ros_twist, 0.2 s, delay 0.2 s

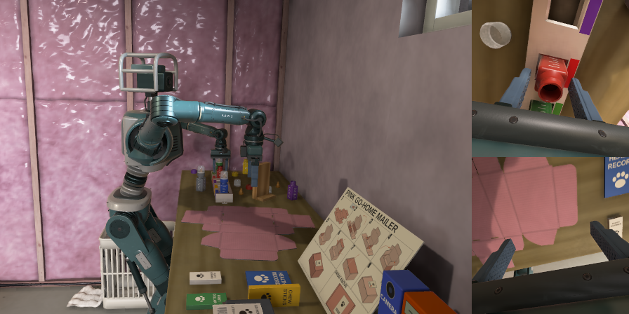R 434 -415 1082, 0 0 -100, 0 -100 0, 110. L 347 413 901, 0 0 -100, -100 -4 0, 56. Base. Camera 283 -1680 1424, 7 98 -21, 100 -6 4

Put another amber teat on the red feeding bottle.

right_twist: {linear: {x: 0.000, y: 0.000, z: 0.000}, angular: {x: 0.00, y: 0.00, z: 0.00}}
right_gripper: {position: 0.110}
left_twist: {linear: {x: 0.099, y: 0.077, z: 0.078}, angular: {x: -0.11, y: -0.03, z: 1.08}}
left_gripper: {position: 0.035}
cmd_vel: {linear: {x: 0.000, y: 0.000}, angular: {z: 0.00}}
